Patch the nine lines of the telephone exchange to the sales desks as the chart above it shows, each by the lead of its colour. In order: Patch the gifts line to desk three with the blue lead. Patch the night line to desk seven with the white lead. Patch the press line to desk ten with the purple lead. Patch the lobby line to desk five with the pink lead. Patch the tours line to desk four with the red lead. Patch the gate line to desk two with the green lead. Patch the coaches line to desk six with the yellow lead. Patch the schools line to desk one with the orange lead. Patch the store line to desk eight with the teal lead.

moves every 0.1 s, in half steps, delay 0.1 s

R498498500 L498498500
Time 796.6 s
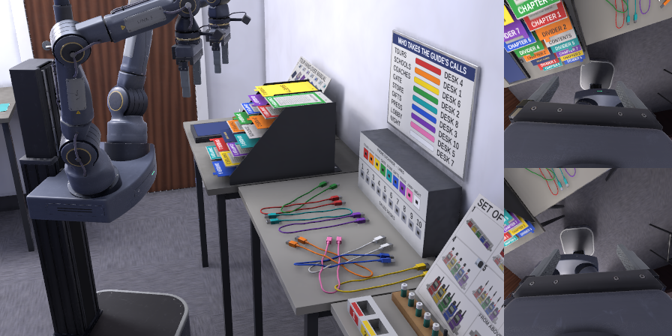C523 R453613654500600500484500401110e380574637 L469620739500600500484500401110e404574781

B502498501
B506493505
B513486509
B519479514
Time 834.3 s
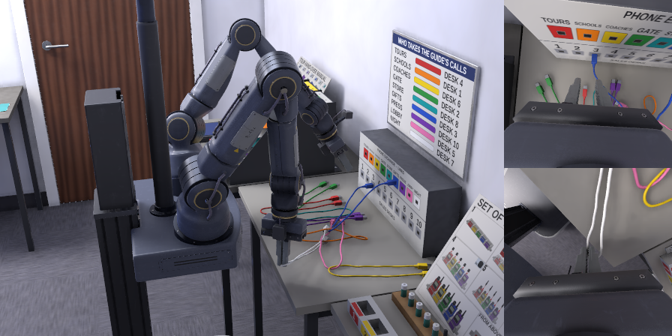C523 R512716593495599487592500462003e506583575 L569696701549587511522500402028e489586702

R507464470
R509462469
R510460471
R510458473
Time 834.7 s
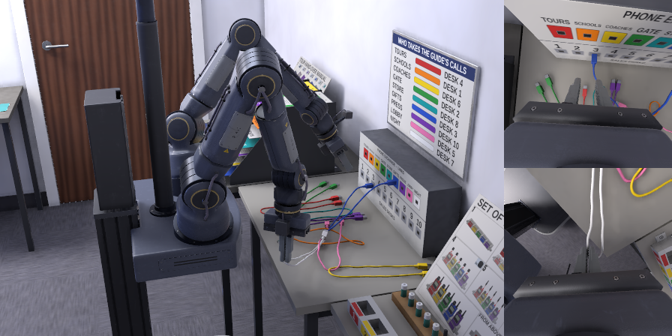C523 R514708586495599487592500462003e494579567 L569696701549587511522500402028e489586702

R511452477
R510446481
R507444488
R507440494
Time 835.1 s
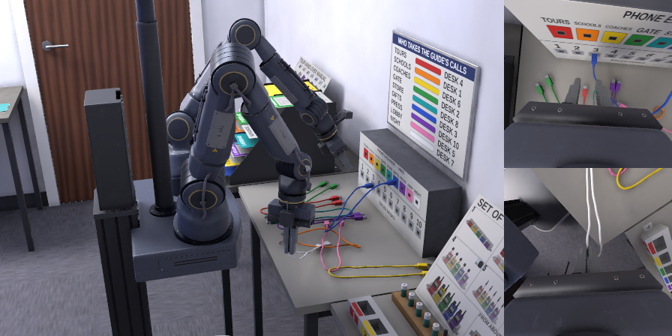C523 R516698581495599487592500462003e480576564 L569696701549587511522500402028e489586702

R509438496
R509440496
R507452496
R505466497
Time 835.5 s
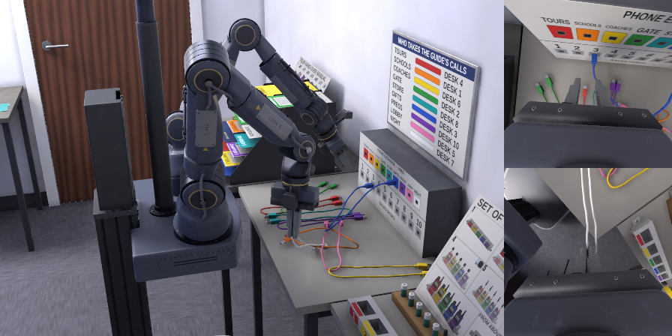C523 R518685580495599487592500462003e469574563 L569696701549587511522500402028e489586702

R501482498
hold
hold
hold
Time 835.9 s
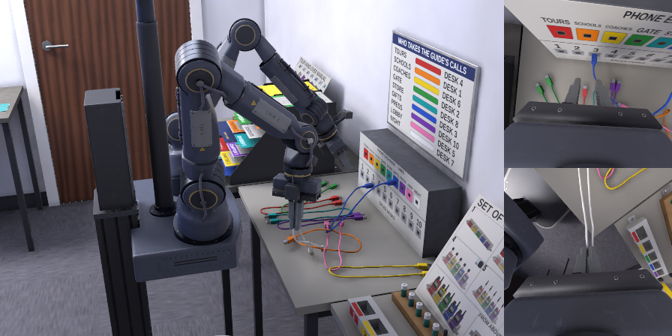C523 R519682580495599487592500462003e467574563 L569696701549587511522500402028e489586702

hold
hold
R497500503
hold
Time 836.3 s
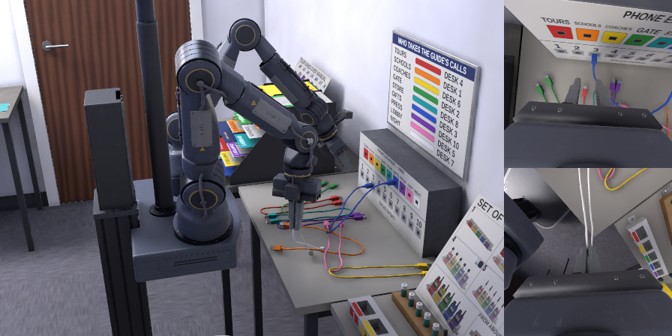C523 R519682580495599487592500462003e467574563 L569696701549587511522500402028e489586702

R498500500
hold
hold
hold
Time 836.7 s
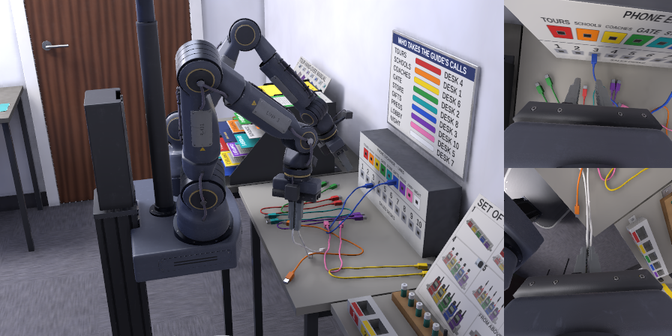C523 R519683580495599487592500462003e467574563 L569696701549587511522500402028e489586702

hold
hold
hold
hold
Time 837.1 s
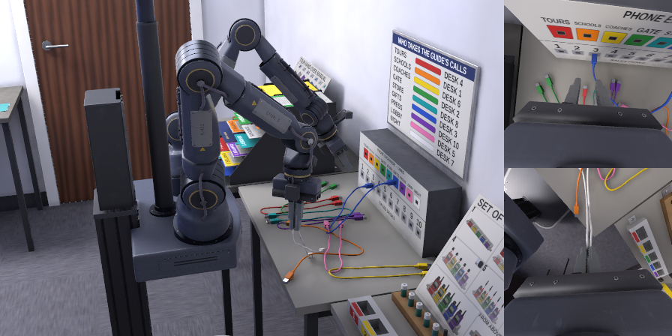C523 R519683580495599487592500462003e467574563 L569696701549587511522500402028e489586702

hold
hold
hold
hold
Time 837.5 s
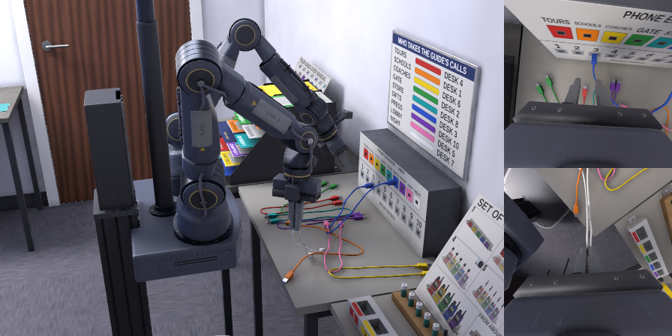C523 R519683580495599487592500462003e467574563 L569696701549587511522500402028e489586702

hold
hold
hold
R500490508
R504480516
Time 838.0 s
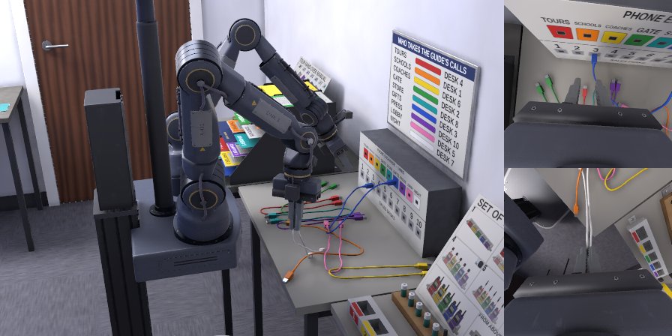C523 R519683580495599487592500462003e467574563 L569696701549587511522500402028e489586702

R509464531
R512450544
R517442554
R518438558
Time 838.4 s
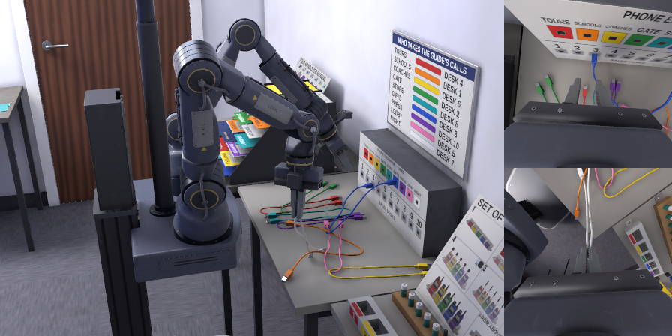C523 R521674588495599487592500462003e467574562 L569696701549587511522500402028e489586702

R518438561
R517440564
R518448568
R516454568
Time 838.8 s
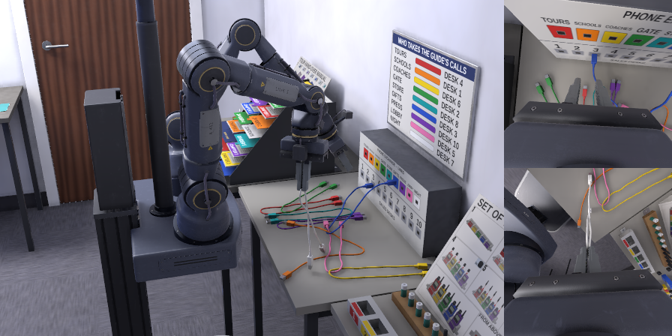C523 R526661601495599487592500462003e473574564 L569696701549587511522500402028e489586702

R516458570
R516460568
R515462566
R513464563
